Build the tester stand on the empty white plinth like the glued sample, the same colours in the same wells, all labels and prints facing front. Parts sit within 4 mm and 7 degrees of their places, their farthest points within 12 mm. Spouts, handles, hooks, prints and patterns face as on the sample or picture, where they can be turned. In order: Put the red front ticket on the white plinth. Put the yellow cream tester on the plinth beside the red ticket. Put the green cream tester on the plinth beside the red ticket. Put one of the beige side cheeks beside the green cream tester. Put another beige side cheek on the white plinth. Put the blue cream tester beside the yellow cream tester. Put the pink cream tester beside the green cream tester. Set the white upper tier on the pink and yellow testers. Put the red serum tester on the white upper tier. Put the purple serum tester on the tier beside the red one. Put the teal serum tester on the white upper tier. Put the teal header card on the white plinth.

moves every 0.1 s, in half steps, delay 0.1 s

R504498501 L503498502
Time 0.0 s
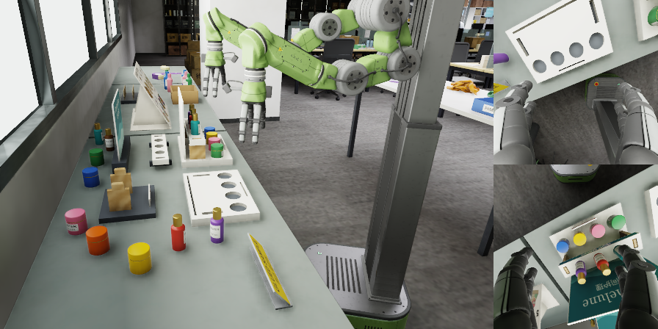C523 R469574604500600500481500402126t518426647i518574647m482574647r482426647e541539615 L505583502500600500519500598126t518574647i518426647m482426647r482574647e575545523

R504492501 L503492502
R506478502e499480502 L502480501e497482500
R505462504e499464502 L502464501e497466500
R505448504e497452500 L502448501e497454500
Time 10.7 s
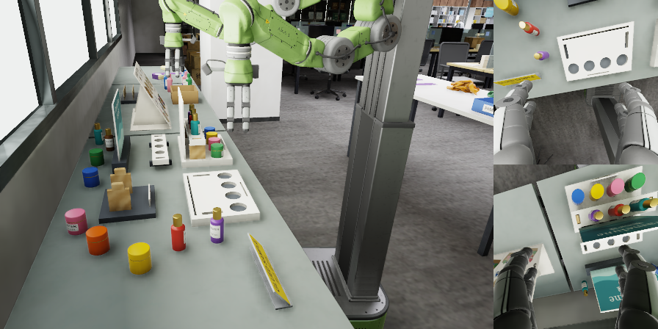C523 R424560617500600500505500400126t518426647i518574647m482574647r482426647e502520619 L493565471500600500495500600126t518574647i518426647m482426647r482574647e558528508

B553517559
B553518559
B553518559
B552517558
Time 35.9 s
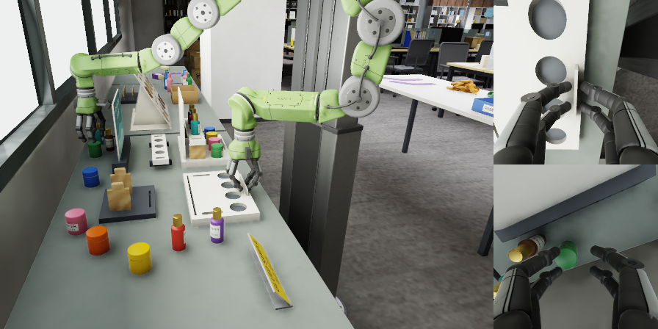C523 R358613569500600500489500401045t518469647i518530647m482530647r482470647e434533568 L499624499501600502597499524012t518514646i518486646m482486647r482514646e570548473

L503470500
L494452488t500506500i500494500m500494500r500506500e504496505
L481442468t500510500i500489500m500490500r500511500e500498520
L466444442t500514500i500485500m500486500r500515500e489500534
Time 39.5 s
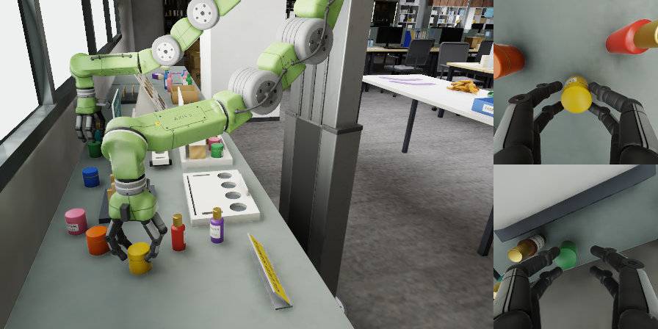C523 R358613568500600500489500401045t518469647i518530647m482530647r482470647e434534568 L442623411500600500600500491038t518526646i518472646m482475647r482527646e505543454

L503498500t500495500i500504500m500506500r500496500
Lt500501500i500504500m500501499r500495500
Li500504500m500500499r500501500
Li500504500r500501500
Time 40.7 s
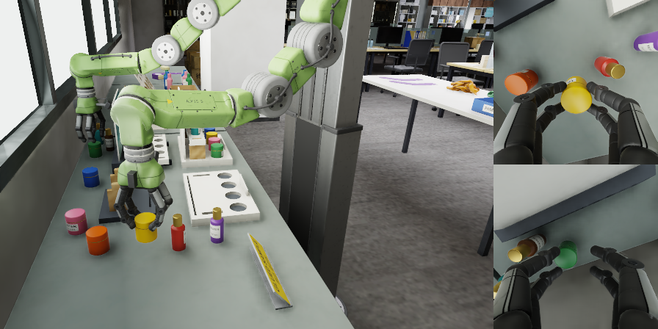C523 R358613569500600500489500401045t518469647i518530647m482530647r482470647e434534568 L444609425499600499598501481029t519523646i518479646m482478647r482523646e512546462

L525476609501570498500m500515495
L534482608501578498500
L543488605501584498500
L553498603501588498500
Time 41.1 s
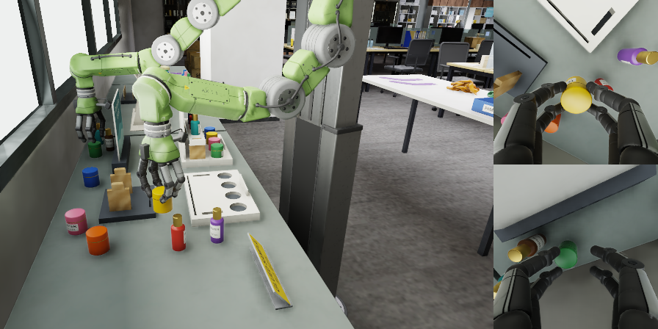C523 R358613569500600500489500401045t518469647i518530647m482530647r482470647e434534568 L450604448499600499576500435028t519523646i518479646m482479646r482523646e521550473

L563506600503590500500
L569512595504592498500
L573516590502592497500
L571520589501590498500
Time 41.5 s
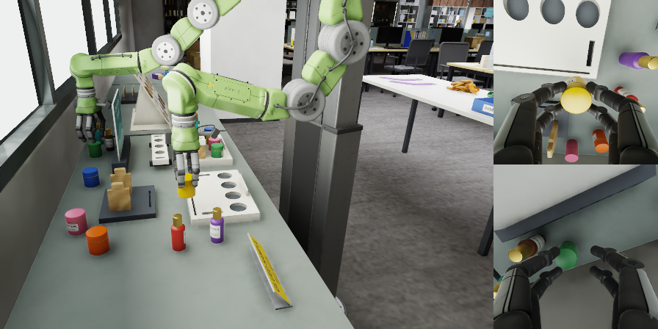C523 R358613569500600500489500401045t518469647i518530647m482530647r482470647e434534568 L462606468500600500522500402028t519523646i518479646m482479646r482523646e536554480

L569520592501588498500
L567520593501582498500
L565522594503576500500
L561522591503566500500
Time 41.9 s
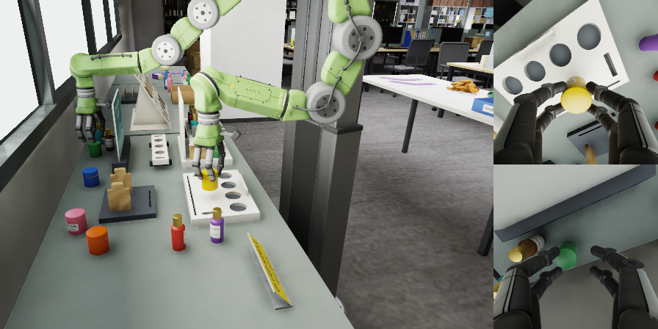C523 R358613569500600500489500401045t518469647i518530647m482530647r482470647e434534568 L477611490500600499456500410028t519523646i518479646m482479646r482523646e554555481

L555520584501554498500
L543516565501534498500
L529510544503516500500
L518508526503506500500
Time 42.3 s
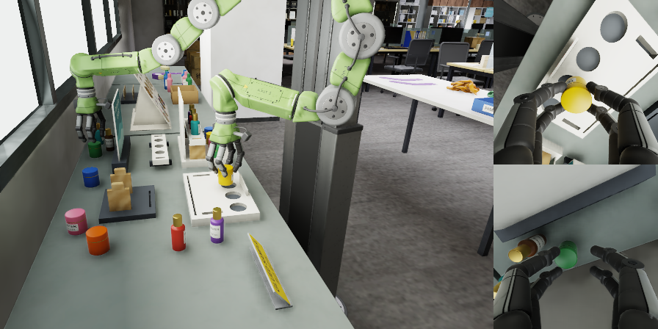C523 R358613569500600500489500401045t518469647i518530647m482530647r482470647e434534568 L486614503500600499434500425028t519523646i518479646m482479646r482523646e558555478

L510506513
L506504505
L504504501
hold
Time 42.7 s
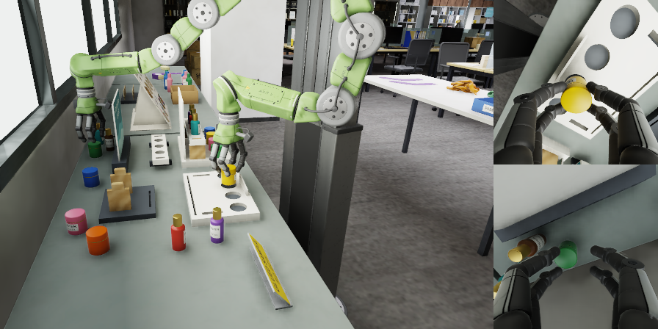C523 R358613569500600500489500401045t518469647i518530647m482530647r482470647e434534568 L487615506501600500433500426028t519523646i518479646m482479646r482523646e559555477

hold
Li501511497m501515495r501487496
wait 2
L503504502499502502500
L503508502499504502500
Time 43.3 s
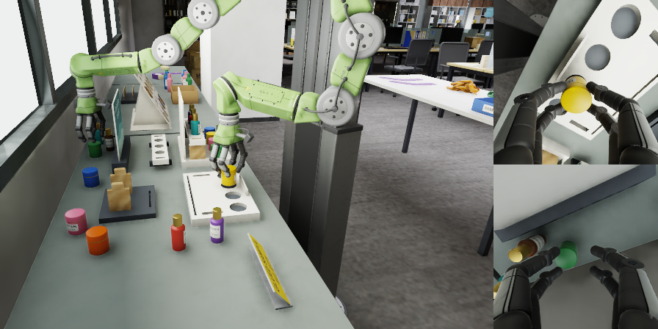C523 R358613569500600500489500401045t518469647i518530647m482530647r482470647e434534568 L487615506501600500433500426028t519523646i518479646m482479646r482523646e559555477

L503512502500504500500
L503514500500502500500
L501514498
L501512498
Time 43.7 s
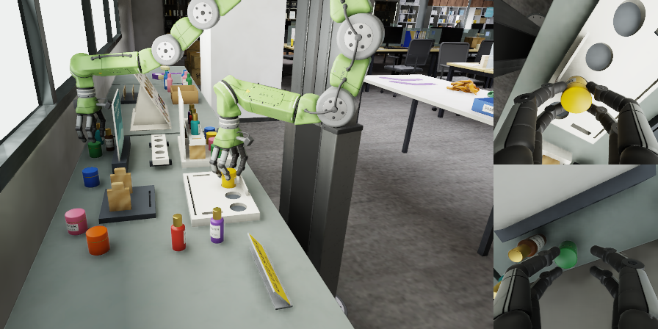C523 R358613569500600500489500401045t518469647i518530647m482530647r482470647e434534568 L487619506500600499432500427028t519523646i518479646m482479646r482523646e558556477

L503508500
hold
hold
L503502500t499493498i501508498m501511497r501490497
Lt500498499i500503499m500504499r500497499
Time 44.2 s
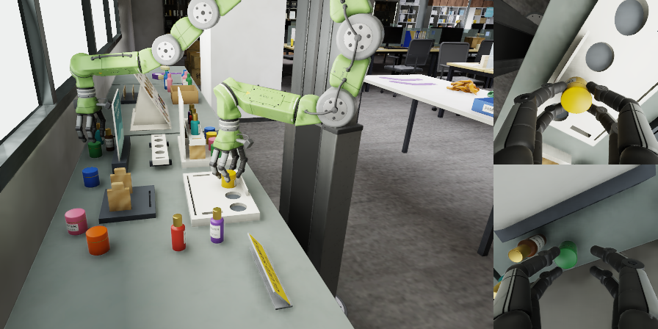C523 R358613569500600500489500401045t518469647i518530647m482530647r482470647e434534568 L487620506500600499432500427028t519523646i518479646m482478646r482523646e559556477

Lt500501500i500499500m500499500r500501500
Lt500501500i500499500m500499500r500501500
Lt500502500i500498500m500498500r500501500
Lt500502500i500498500m500498500r500502500
Lt500504500i500496500m500496500r500504500
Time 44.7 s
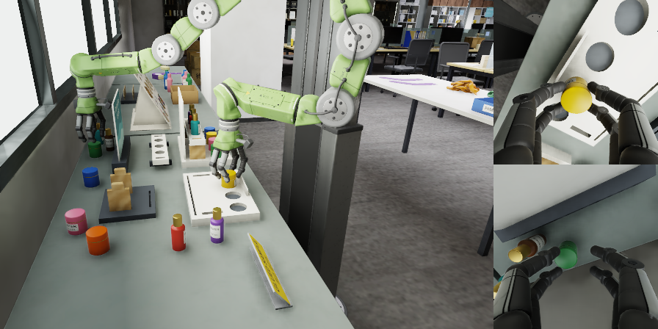C523 R358613569500600500489500401045t518469647i518530647m482530647r482470647e434534568 L487620506500600499432500427032t519525646i518477646m482477646r482525646e558556477

Lt500503500i500496500r500504500
Lt500501500m500497500r500502500
Li500498500m500498500
hold
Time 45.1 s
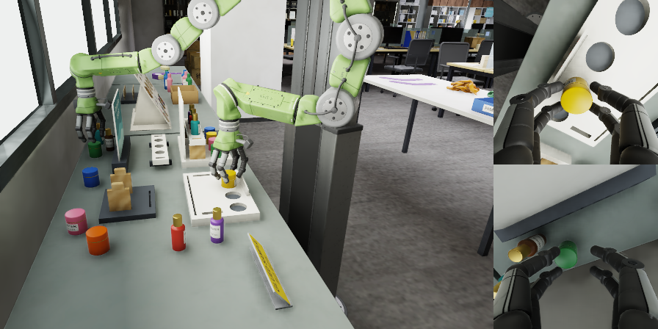C523 R358613569500600500489500401045t518469647i518530647m482530647r482470647e434534568 L487620506500600499432500427039t519528646i518473646m482473647r482529646e559556477

Lt499500500
hold
hold
R500480497500482500500 L503480500t500503500i500497500m500498500r500502500
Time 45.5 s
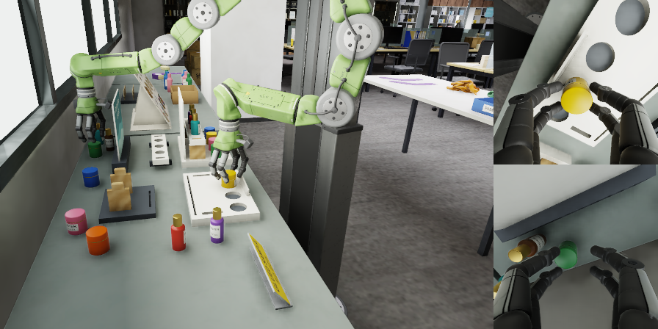C523 R358613569500600500489500401045t518469647i518530647m482530647r482470647e434534568 L487620506500600499432500427040t518528646i518472646m482472647r482529646e559556477

R495464496500462500500 L501458498e498500503
R486452495500434500500 L494432488m500498500e494496505
R483454500500412500500 L484422471e488492513
R485468516499406502500 L468432443500496500500e478492519
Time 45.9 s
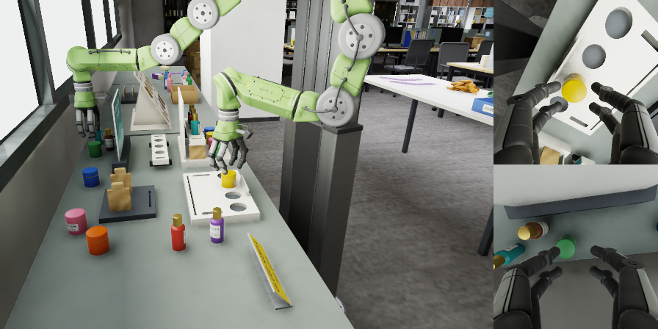C523 R356606568500600500524500403045t518469647i518530647m482530647r482470647e433533568 L486610504500600500432500427045t518531646i518470646m482470647r482530646e558556477

R500496533500412500500 L455456421500494500500e468498523
R509514532500432500500 L447480407498492499500
R510522520500452500500 L446494402498492499500
R508520509500472500500 L457500395500490500500
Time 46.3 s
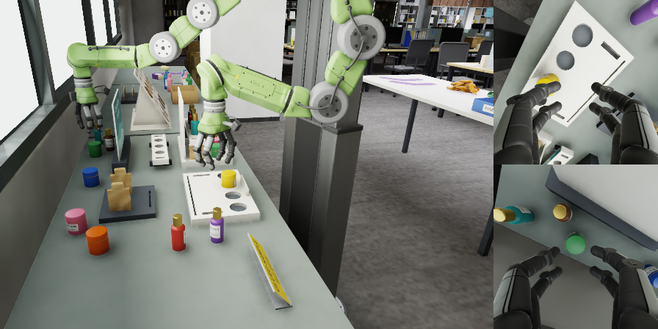C523 R355606573500600500572500431045t518469647i518530647m482530647r482470647e431532570 L476602488501600500435501424045t518531646i518470646m482470647r482530646e553555481

R506514502500486500500 L471502388499490502500
R506508499 L490502387497488500500
R506504499 L504500385497488500500
L515498386499488502500
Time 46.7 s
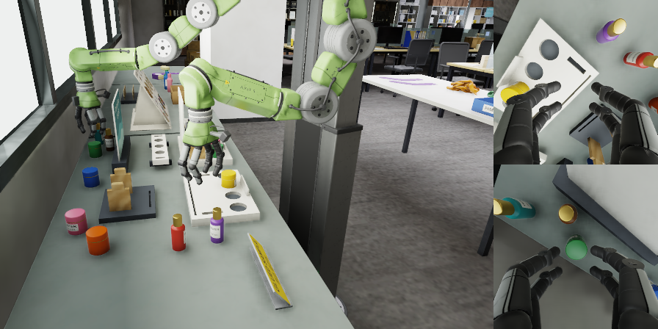C523 R356609574501600500579499438045t518469647i518530647m482530647r482470647e431531571 L471602465501600501441501419045t518531646i518470646m482470647r482530646e545555482

L524496388499488502500
L533496390497488500500
L539494392497486500500
L543494392497486500500
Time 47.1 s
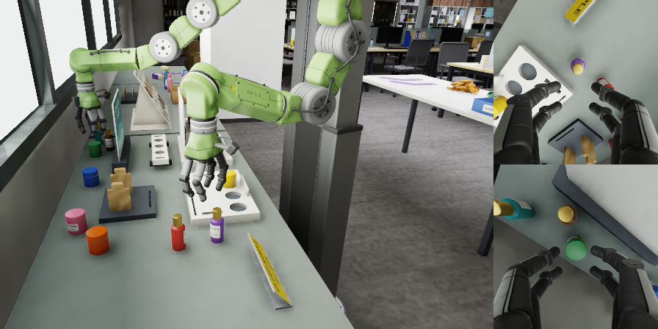C523 R356609574500600500578499438045t518469647i518530647m482530647r482470647e431532571 L476602442500600501448501414045t518531646i518470646m482470647r482530646e542556480

L548492393497488500500
L553494397498488499500
L554492398498486499500
L561492403498486499500
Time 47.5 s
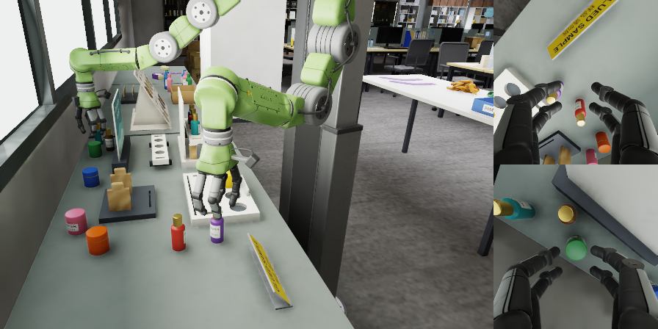C523 R356609574500600500578500438045t518469647i518530647m482530647r482470647e431532571 L486600420500600501457501410045t518531646i518470646m482470647r482530646e539555475

L570490407498486499500
Re498496499 L580490417498488499500e500504467
L589488432497488500500
L600486460497488500500
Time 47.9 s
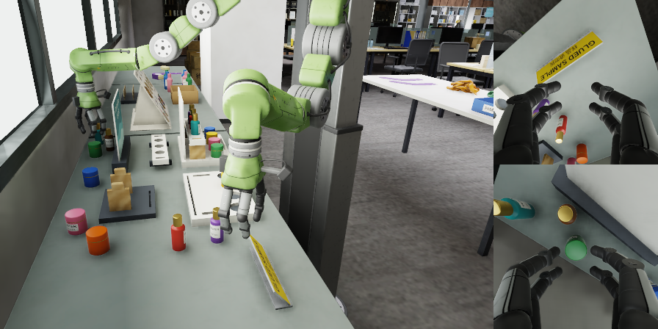C523 R356609574500600500578500438045t518469647i518530647m482530647r482470647e432531571 L503598400500600501466500406045t518531646i518470646m482470647r482530646e538555466

L609484492498488499500
L608486526500488497500
L599488552500488497500
R502498501 L589488572498490499500
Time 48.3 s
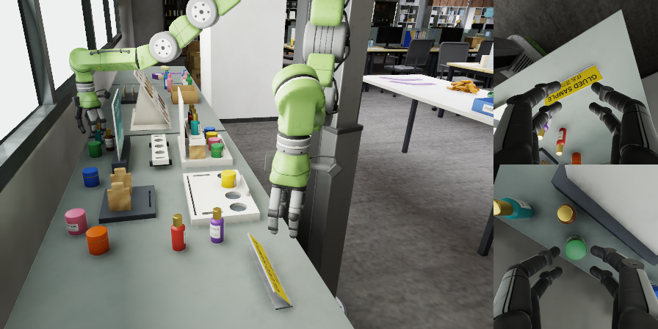C523 R356609574500600500578500438045t518469647i518530647m482530647r482470647e431531571 L522595402500600500474500404045t518531646i518470646m482470647r482531646e543555471

L581490581500492500500e521490591
L578492586501492498500e512482594
L577492583501492498500e503482590
L573492580
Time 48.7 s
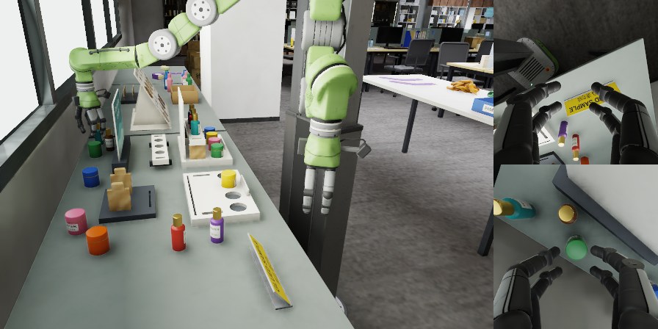C523 R356609574500600500578499438045t518469647i518530647m482530647r482470647e431529571 L539593419499600499480499402045t518531646i518470646m482470647r482531646e547553490

L567494573
L552496557
L537498540
L523500522
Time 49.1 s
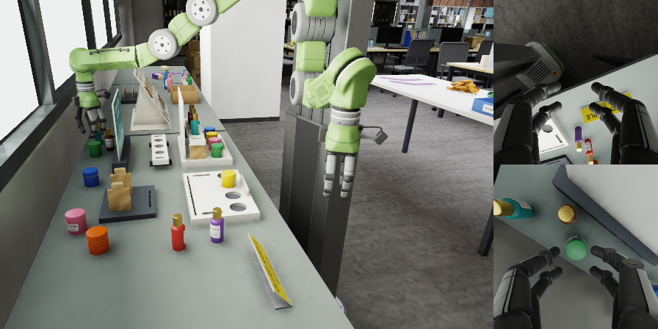C523 R356609574500600500578500438045t518469647i518530647m482530647r482470647e431529571 L551591432499600499481499402045t518531646i518470646m482470647r482531646e544551505

L515502514
L510500507
L509500504
hold
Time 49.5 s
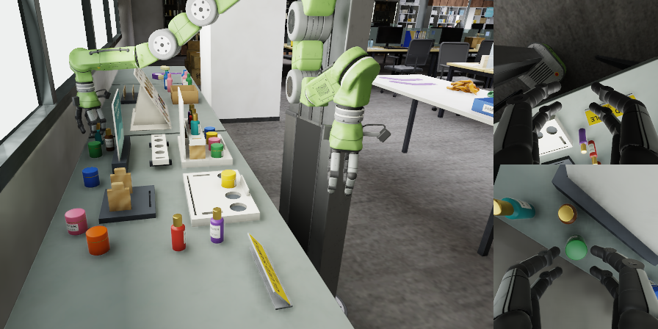C523 R356609574500600500578500438045t518469647i518530647m482530647r482470647e431529571 L553591435500600500481500402045t518531646i518470646m482470647r482531646e542550508

hold
hold
R503502500e503514500 L501506498e501506498
R503516500e503526500 L503518500e501518498
R503532500e501538498 L503534500e501536498
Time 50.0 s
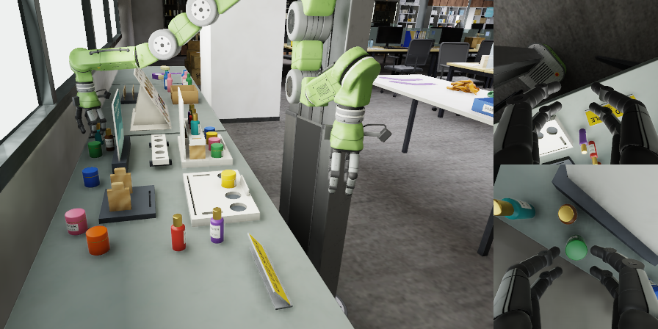C523 R356609574500600500578500438045t518469647i518530647m482530647r482470647e431530571 L554591435500600500481500402045t518531646i518470646m482470647r482531646e541551508

R501540498e500542500 L503544500e501544498
R501542498e500546500 L501546498e501546498
R501534498e500538500 L503536500e501538498
R503516500 L502520501
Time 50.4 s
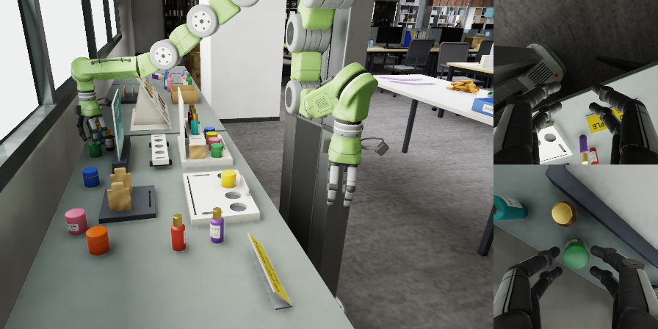C523 R356618574500600500578500438045t518469647i518530647m482530647r482470647e431539571 L554600435500600500481500402045t518531646i518470646m482470647r482531646e541559508

hold
hold
hold
hold
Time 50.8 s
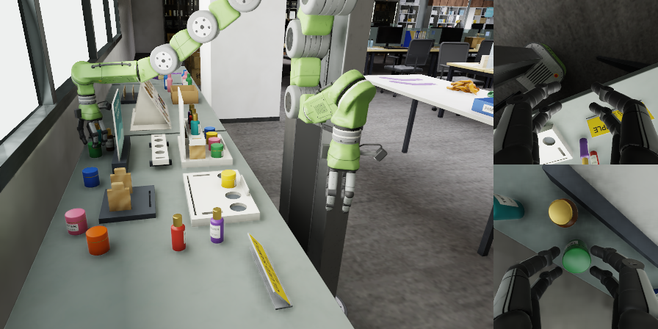C523 R356620574500600500578500438045t518469647i518530647m482530647r482470647e431542571 L554602435500600500481500402045t518531646i518470646m482470647r482531646e541562508

R501502498502512501500
R503506500502522501500t500503500i500497500m500497500r500503500
R504508498500522500500t500505500i500495500m500495500r500505500
R506510499500516500500
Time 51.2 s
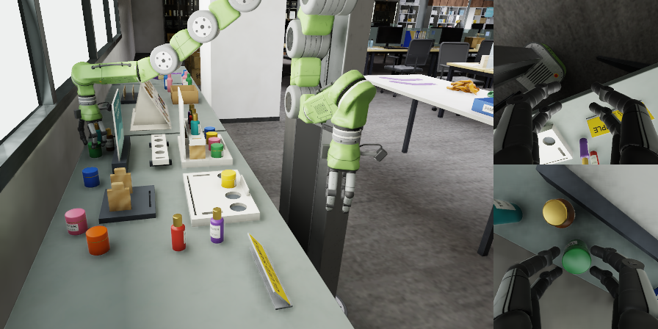C523 R356621574500600500572500430043t518471647i518529647m482529647r482471647e431542571 L554602435500600500481500402045t518531646i518470646m482470647r482531646e541562508

Rt500505500i500495500m500495500r500505500
Rt500505500i500495500m500495500r500505500
Rt500505500i500495500m500495500r500505500
Rt500502500i500495500m500501500r500501500
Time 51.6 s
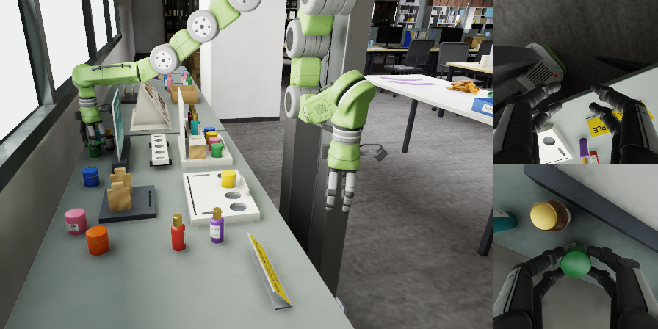C523 R356623574500600500568500427032t518476647i518524647m482525647r482475647e431541571 L554602435500600500481500402045t518531646i518470646m482470647r482531646e541562508

Rt500503499i500496499m500495499r500505499
Rt500506498i500491497m500490497r500510497
R501498498m500489497
R502488491
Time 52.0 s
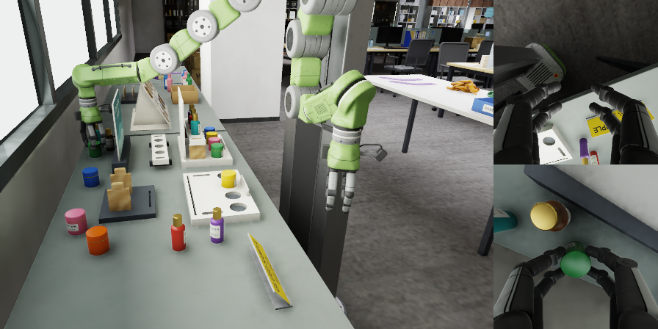C523 R356623574500600500568500427029t518478646i518522647m482523647r482477647e431541571 L554602435500600500481500402045t518531646i518470646m482470647r482531646e541562508

R504476478
R509468449500502500500 L504500498
R510466420500504500500t500506498r500510497
R512464401500512500500t500507498i500490497m500490497r500511497
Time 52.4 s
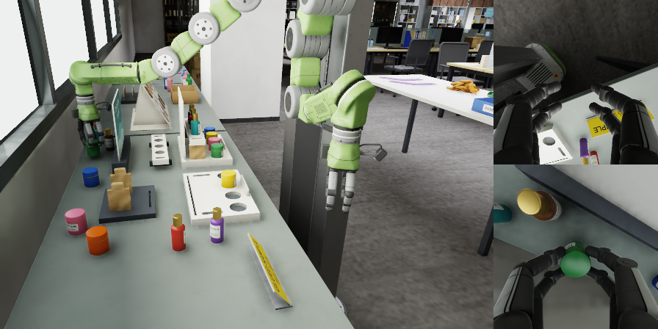C523 R356618567500600500568500426028t519478646i518522646m482523646r482477647e433544568 L554602435500600500481500402045t518531646i518470646m482470647r482531646e541562508

R513462392500520500500t500508497i500489496m500488496r500513496
R515462391500526500500i500488496m500487496
R516462392500528500500
R524464395498530499500
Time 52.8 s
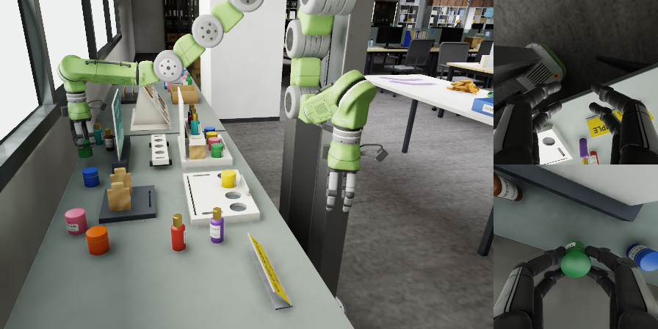C523 R359610542500600501554501416027t519479646i518522646m482523646r482477646e435546556 L554602435500600500481500402045t518531646i518470646m482470647r482531646e541562508

R534466398498532499500
R552470404498534499500
R569474412500534500500
R584480425500536500500
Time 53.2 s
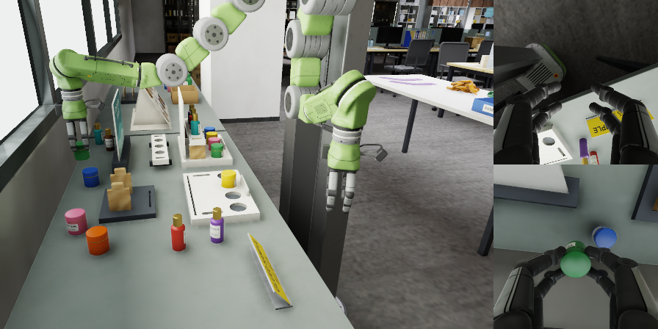C523 R367605524500600500535500406027t519479646i518522646m482522646r482477646e439547549 L554602435500600500481500402045t518531646i518470646m482470647r482531646e541562508

R594484438498538499500
R602492454498540499500
R608496466500540497500
R612500477500538497500e574546508
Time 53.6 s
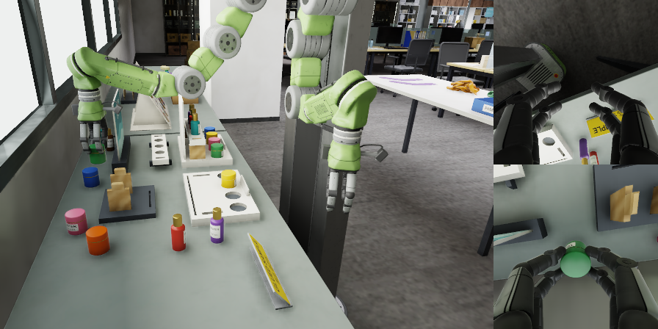C523 R390602511499600500505500400027t519479646i518522646m482522646r482477646e456559546 L554602435500600500481500402045t518531646i518470646m482470647r482531646e541562508

R614502481500538497500e575544514
R613506483500540497500e575536517
R612506481500538497500e573526520
R613508480500538497500
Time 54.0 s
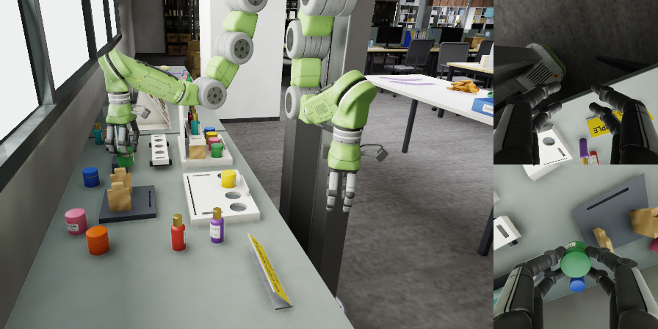C523 R410603507499600500480500402027t519479646i518522646m482522646r482477646e468565548 L554602435500600500481500402045t518531646i518470646m482470647r482531646e541562508

R614508475501536498500
R612510471501536498500
R611512469500534497500
R609514465500532497500
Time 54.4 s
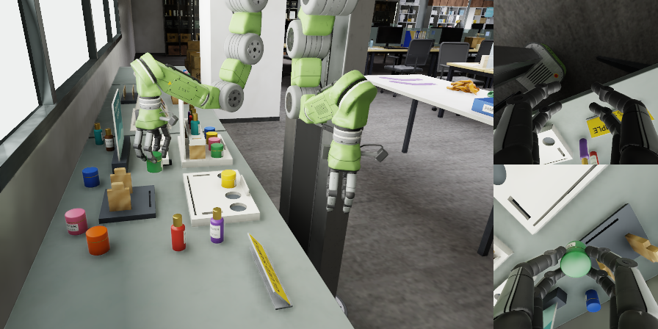C523 R436605500499600500453500412027t519479646i518522646m482522646r482477646e485569554 L554602435500600500481500402045t518531646i518470646m482470647r482531646e542562508

R607514461500530497500
R605514457498528499500r500514495
R603514453498524499500
R601516449500516497500
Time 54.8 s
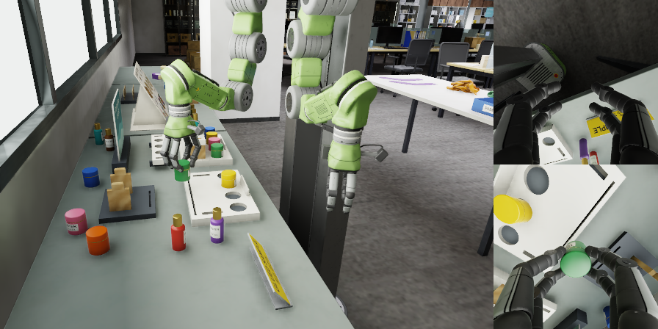C523 R456607493499600500438500421027t519479646i518522646m482522646r482477646e491569556 L554602435500600500481500402045t518531646i518470646m482470647r482531646e542562508

R600516447500510497500
R598516446
R598516446
R594516448
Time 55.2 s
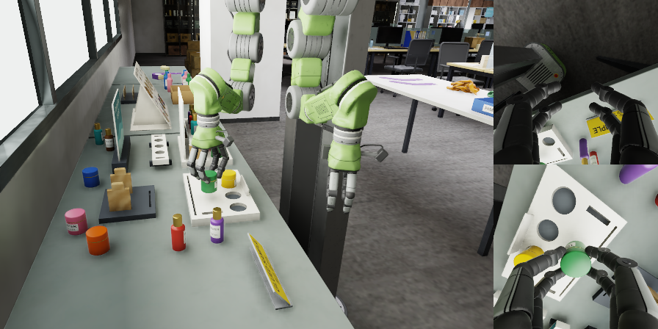C523 R479611480500600501433500425027t519479646i518522646m482522646r482478646e494569553 L554602435500600500481500402045t518531646i518470646m482470647r482531646e542562508

R586512452
R568510463
R546508475
R525506486
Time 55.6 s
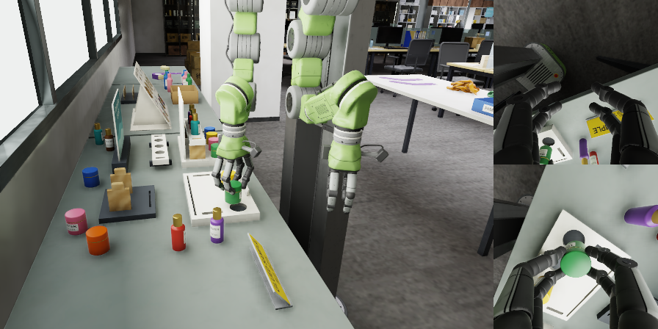C523 R494614472500600501434500425027t519479646i518522646m482522646r482478646e497568547 L554603435500600500481500402045t518531646i518470646m482470647r482531646e542562508

R512504494
R504504498
R502504501
hold
